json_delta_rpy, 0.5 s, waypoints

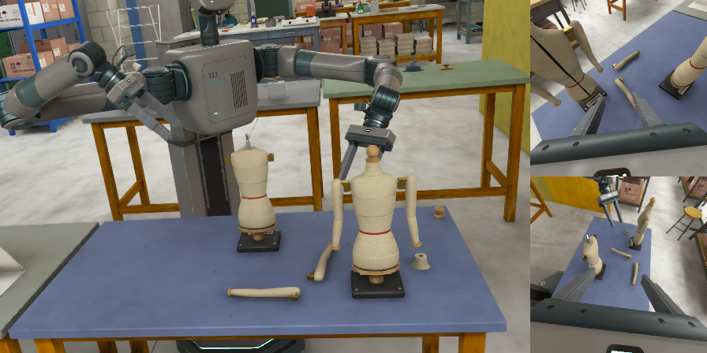R 453 -408 430, 43 51 -74, 77 -64 0, 108. L 716 -30 214, 8 -66 -75, -99 -14 1, 65. Base. Camera 1615 -989 759, -75 56 -36, 62 77 -10

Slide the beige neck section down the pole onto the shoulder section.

{"right": {"position": {"x": 0.1, "y": -0.3, "z": -0.3}, "rotation": {"roll": 0.0, "pitch": -0.1, "yaw": 0.1}}, "left": {"position": {"x": 162.1, "y": 77.1, "z": -125.5}, "rotation": {"roll": -4.0, "pitch": -1.2, "yaw": 39.6}}, "base": {"forward": 0.1, "left": 0.2, "turn_left": 0.0}}
